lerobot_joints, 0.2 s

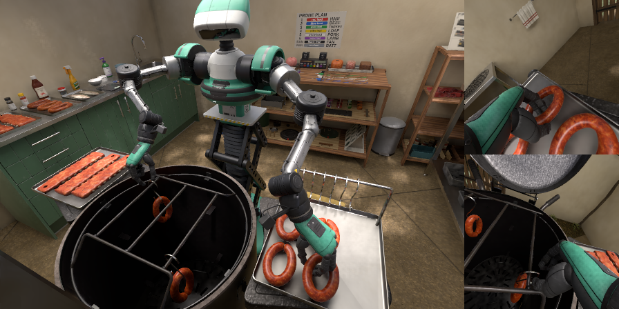R joints 92 31 -104 96 50 -60 98, 560 -35 1035, 6 25 -97, 97 -23 0, 13, tips 15 26 125, 15 64 125, 6 44 74, -10 40 66, -21 39 60. L joints 75 51 -80 50 46 -73 87, 584 563 1000, 5 0 -100, -20 -98 -1, 19, tips 15 -27 124, 24 -61 125, 7 -60 125, -10 -43 56, -22 -42 51. Torso joints 378. Base. Camera 947 582 1566, -70 -44 -56, -50 86 -6
{"right_j1.pos": 92.0, "right_j2.pos": 31.5, "right_j3.pos": -104.3, "right_j4.pos": 96.2, "right_j5.pos": 49.9, "right_j6.pos": -60.1, "right_j7.pos": 98.3, "right_grip.pos": 13, "right_thumb_x.pos": 14.8, "right_thumb_y.pos": 26.1, "right_thumb_z.pos": 124.6, "right_index_x.pos": 15.1, "right_index_y.pos": 64.2, "right_index_z.pos": 125.1, "right_middle_x.pos": 6.5, "right_middle_y.pos": 43.5, "right_middle_z.pos": 74.4, "right_ring_x.pos": -9.8, "right_ring_y.pos": 40.3, "right_ring_z.pos": 65.6, "right_little_x.pos": -21.5, "right_little_y.pos": 38.9, "right_little_z.pos": 59.6, "left_j1.pos": 74.7, "left_j2.pos": 51.0, "left_j3.pos": -80.2, "left_j4.pos": 50.4, "left_j5.pos": 46.4, "left_j6.pos": -73.0, "left_j7.pos": 87.1, "left_grip.pos": 19, "left_thumb_x.pos": 14.8, "left_thumb_y.pos": -26.8, "left_thumb_z.pos": 124.4, "left_index_x.pos": 24.1, "left_index_y.pos": -61.1, "left_index_z.pos": 125.3, "left_middle_x.pos": 6.9, "left_middle_y.pos": -59.6, "left_middle_z.pos": 125.5, "left_ring_x.pos": -9.8, "left_ring_y.pos": -43.3, "left_ring_z.pos": 55.7, "left_little_x.pos": -22.2, "left_little_y.pos": -41.8, "left_little_z.pos": 50.8, "t1.pos": 377.7, "forward.pos": 0.0, "left.pos": 0.0, "turn_left.pos": 0.0}

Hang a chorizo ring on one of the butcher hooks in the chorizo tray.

{"right_j1.pos": 96.6, "right_j2.pos": 34.9, "right_j3.pos": -103.5, "right_j4.pos": 98.8, "right_j5.pos": 55.2, "right_j6.pos": -60.3, "right_j7.pos": 94.2, "right_grip.pos": 12, "right_thumb_x.pos": 14.8, "right_thumb_y.pos": 28.3, "right_thumb_z.pos": 124.1, "right_index_x.pos": 14.6, "right_index_y.pos": 64.3, "right_index_z.pos": 125.1, "right_middle_x.pos": 6.4, "right_middle_y.pos": 43.5, "right_middle_z.pos": 74.5, "right_ring_x.pos": -9.9, "right_ring_y.pos": 40.4, "right_ring_z.pos": 65.7, "right_little_x.pos": -20.9, "right_little_y.pos": 38.9, "right_little_z.pos": 58.9, "left_j1.pos": 78.1, "left_j2.pos": 53.6, "left_j3.pos": -79.0, "left_j4.pos": 55.0, "left_j5.pos": 46.4, "left_j6.pos": -77.6, "left_j7.pos": 85.3, "left_grip.pos": 4, "left_thumb_x.pos": 16.2, "left_thumb_y.pos": -44.9, "left_thumb_z.pos": 119.4, "left_index_x.pos": 22.6, "left_index_y.pos": -52.8, "left_index_z.pos": 122.3, "left_middle_x.pos": 6.2, "left_middle_y.pos": -50.1, "left_middle_z.pos": 121.3, "left_ring_x.pos": -9.9, "left_ring_y.pos": -42.7, "left_ring_z.pos": 55.7, "left_little_x.pos": -21.9, "left_little_y.pos": -41.9, "left_little_z.pos": 50.8, "t1.pos": 374.7, "forward.pos": 0.0, "left.pos": 0.0, "turn_left.pos": 0.0}
